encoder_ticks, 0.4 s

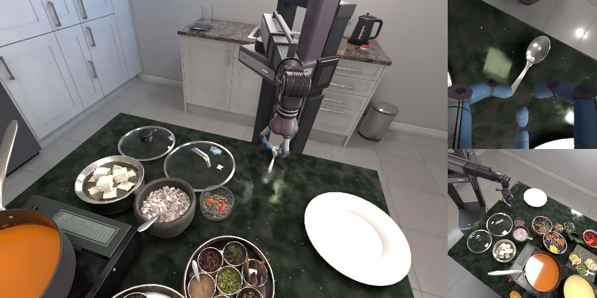R joints -58 69 131 0 -90 -71, 384 546 63, 0 0 -100, -63 78 0, 34, tips 0 -25 133, 21 12 133, -21 12 133. Torso joints 739. Camera 863 977 588, -39 -65 -66, -88 47 5
1382,69,131,2049,1026,1245,34,0,-25,133,21,12,133,-21,12,133,739

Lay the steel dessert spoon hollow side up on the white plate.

1382,69,131,2049,1026,1245,34,0,-25,133,21,12,132,-21,12,132,693
